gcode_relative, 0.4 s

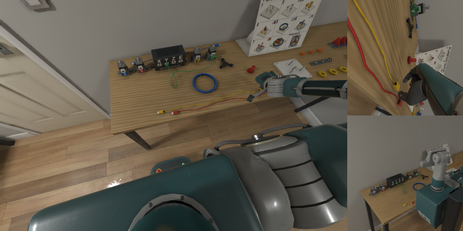R 381 -628 34, -4 -67 -74, 100 -3 -2, 14, tips 15 26 125, 15 68 125, 6 44 74, -10 40 66, -22 39 60. Base. Camera 110 -22 563, 41 -11 -91, -27 -96 0

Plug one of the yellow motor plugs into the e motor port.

G91 G1 X0.6 Y0.2 Z-16.7 A0.0 B0.0 C0.0 S13.8
